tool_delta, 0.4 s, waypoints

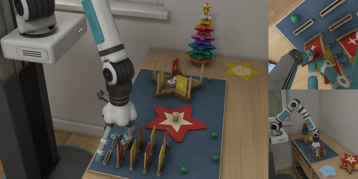R -44 693 778, -1 100 0, 97 1 -25, 3, tips 0 -9 147, 102 -33 138, 6 8 149, -7 8 148, -106 -34 135. Base. Camera 1561, 0 54 84, 100 0 0

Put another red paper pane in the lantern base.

R544503423500500486497t500505498i500500500m495494496r504496497l501500500
